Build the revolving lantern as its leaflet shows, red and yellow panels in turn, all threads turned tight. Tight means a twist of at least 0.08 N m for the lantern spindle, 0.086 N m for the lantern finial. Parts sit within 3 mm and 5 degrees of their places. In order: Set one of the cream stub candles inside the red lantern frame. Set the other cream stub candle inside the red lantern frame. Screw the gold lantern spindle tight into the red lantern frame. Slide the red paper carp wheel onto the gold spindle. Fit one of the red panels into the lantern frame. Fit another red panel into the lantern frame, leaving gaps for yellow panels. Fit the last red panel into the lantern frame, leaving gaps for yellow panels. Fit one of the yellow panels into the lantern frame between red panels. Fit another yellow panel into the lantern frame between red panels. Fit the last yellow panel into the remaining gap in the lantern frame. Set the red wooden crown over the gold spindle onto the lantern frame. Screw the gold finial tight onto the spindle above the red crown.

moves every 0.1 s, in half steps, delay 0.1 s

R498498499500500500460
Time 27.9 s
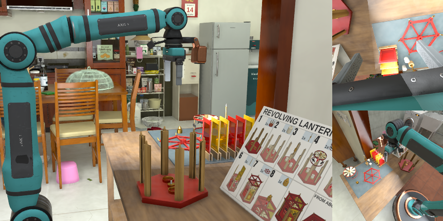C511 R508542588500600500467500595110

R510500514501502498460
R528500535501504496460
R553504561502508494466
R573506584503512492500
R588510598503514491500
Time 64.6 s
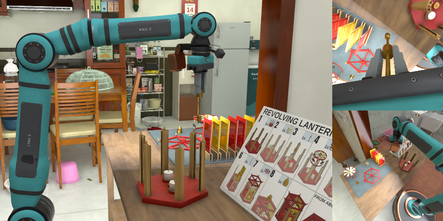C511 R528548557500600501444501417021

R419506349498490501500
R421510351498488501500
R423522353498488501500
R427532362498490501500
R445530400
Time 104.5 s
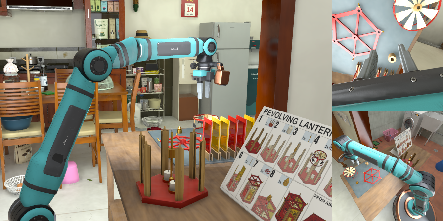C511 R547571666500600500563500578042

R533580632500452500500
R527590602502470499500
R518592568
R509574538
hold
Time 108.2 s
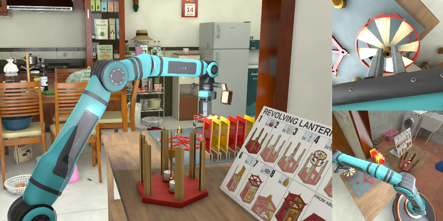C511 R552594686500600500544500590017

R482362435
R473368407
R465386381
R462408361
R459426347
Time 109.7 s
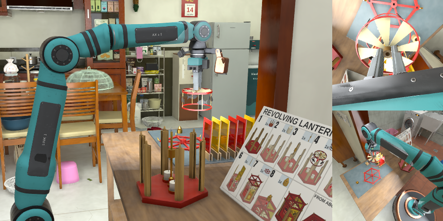C511 R532551610500600501544499590017

R454452336
R454452336
R454452336
R454452336
R454452336
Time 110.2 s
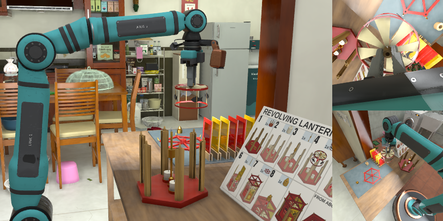C511 R524542578500600501544499590017

R452452337
R454452336
R454452336
R454454336
R454466336
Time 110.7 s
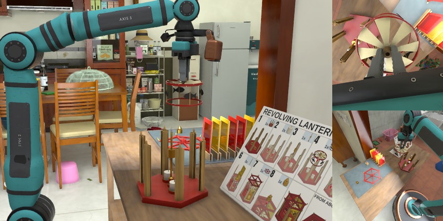C511 R515534547500600501544499590017

R454486336
R458526349
R464572375
R473612411
R484636448
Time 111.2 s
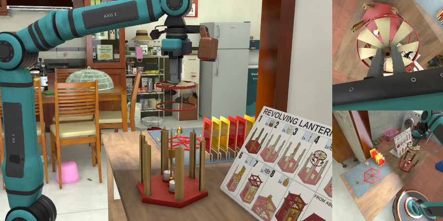C511 R507537519500600501544499590017

R490636476
R497622493
R497592499
R496556500500500500500
hold
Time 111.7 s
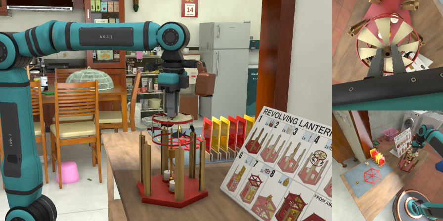C511 R506560514500600500544500590017

hold
R498500501
hold
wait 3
R495498504
hold
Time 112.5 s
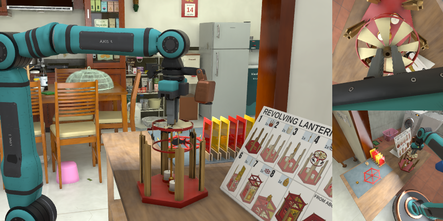C511 R506562514500600500544500590017

hold
hold
hold
R496500502
R495502503
R495504503
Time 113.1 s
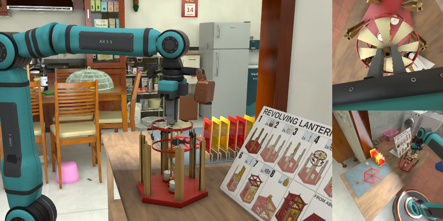C511 R506563515500600500544500590017

R496506502
R498508501
R498510501
R498510501
R496510502
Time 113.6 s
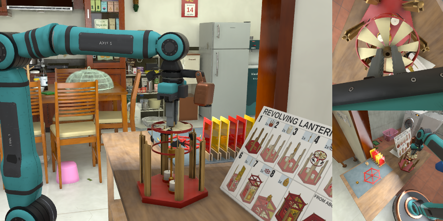C511 R506565515500600500544500590017

hold
hold
hold
hold
R498520501
R498542501
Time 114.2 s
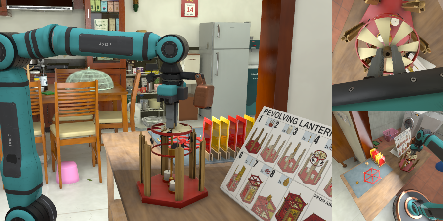C511 R505566515500600500544500590017

R498564501
R498570501
R497564499
R497552499
R498534501
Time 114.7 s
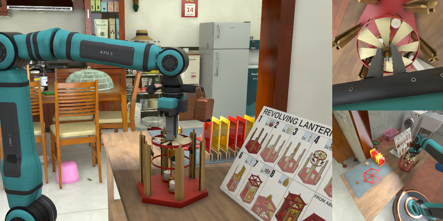C511 R506578515499600500544500590017

hold
R498506501499500498500
hold
hold
hold
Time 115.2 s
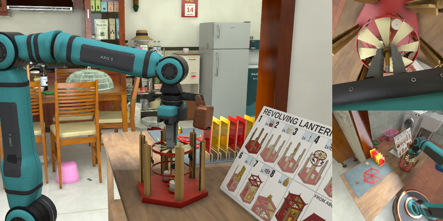C511 R506581515500600500544500590017

R498498501500500500510
R496498502500500500509
hold
hold
R498492501
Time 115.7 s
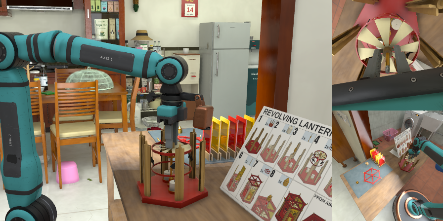C511 R505581515500600500544500590027

R498466501
R498430501
R498390501
R501364506
R509354524
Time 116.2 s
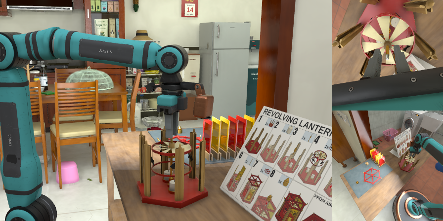C511 R506568515500600500544500590026

R522358549500502500500
R536382585500516500500
R550412611500532500500
R559450634500544500500
R565478645499552503500
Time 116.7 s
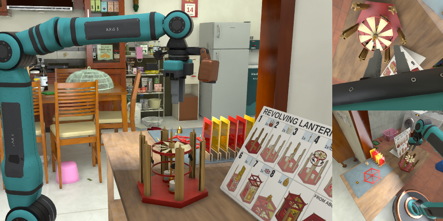C511 R513547530500600499555500584026

R569498651499554503500
R569508653500556503500
R569514655498556501500
R567516654500556500500
R567522652500556500500
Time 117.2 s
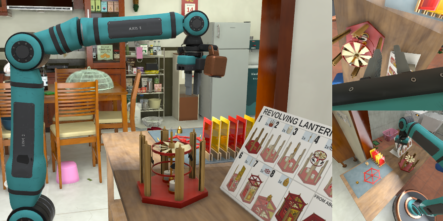C511 R526548558499600498581502559026

R568528651502556501500
R565546645501554503500
R560566635501548503500
R549590613501534503500
R536604588502520501500
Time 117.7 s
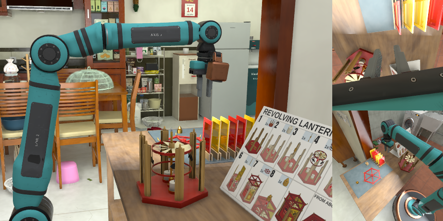C511 R538556583497600499595503531026

R522604557
R512596532
R504564516
R500536506
R499514502
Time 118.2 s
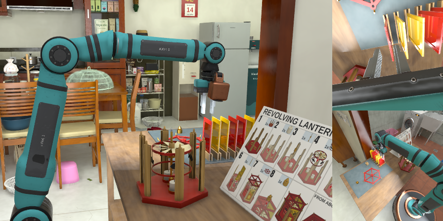C511 R542574592497600500597503525026

hold
hold
hold
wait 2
R501518498
R502536499498500501500
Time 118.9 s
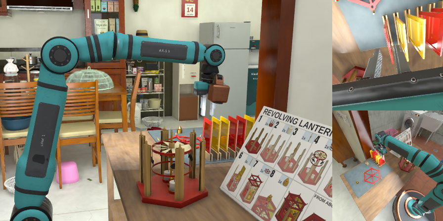C511 R542575592497600500597503525026

R502550499
R501550498
R498534499
hold
R498506499
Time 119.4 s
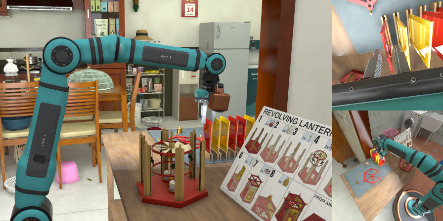C511 R543583592496600499597504525026

hold
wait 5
R499496498
hold
hold
R498498499500500500474
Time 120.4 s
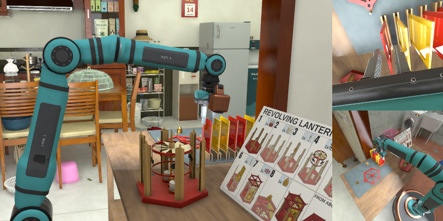C511 R543583592496600499597504525026

hold
hold
hold
R498480499
R500448500
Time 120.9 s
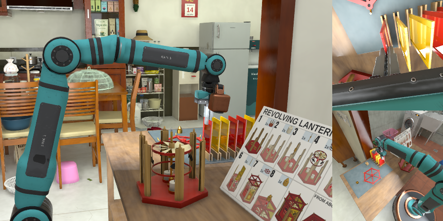C511 R543583592496600499597504525003

R496408493
R489376479
R477364455501492498500
R461368428502474499500
R447382403502454499500
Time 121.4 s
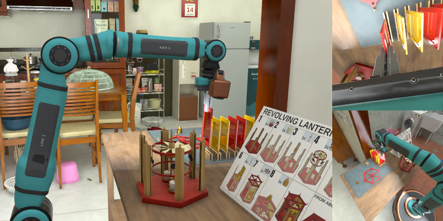C511 R541565588497600499596504527003

R435398384501438498500
R428414372501428498500
R424424366501424498500
R423428365501422498500
R423430364501422498500
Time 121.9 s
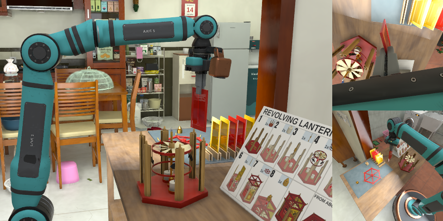C511 R529547566498600499577502564003

R423434365500424497500
R426438371500428497500
R435456387500438497500
R447484410502454499500
R463506438500472500500
